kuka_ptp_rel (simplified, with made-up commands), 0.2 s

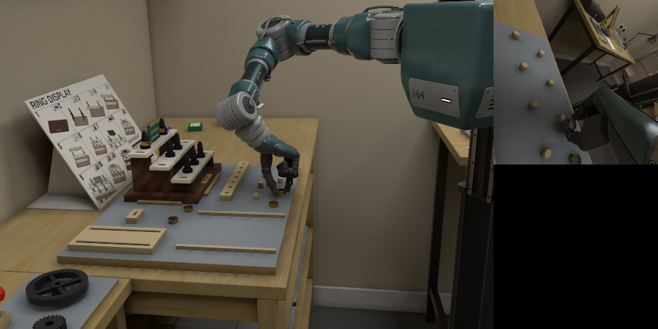R joints 88 71 -115 118 -75 91 35, 287 -271 41, -2 14 -99, -99 -12 0, 8, tips 15 30 124, 15 62 126, 7 44 68, -10 41 61, -21 40 54. Torso joints 741. Base. Camera 782 802 478, -34 -89 -30, -93 37 -4

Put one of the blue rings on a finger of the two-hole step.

PTP_REL {A1 2.82, A2 2.62, A3 2.43, A4 1.40, A5 3.47, A6 3.21, A7 3.08}
GRIP(0.0)
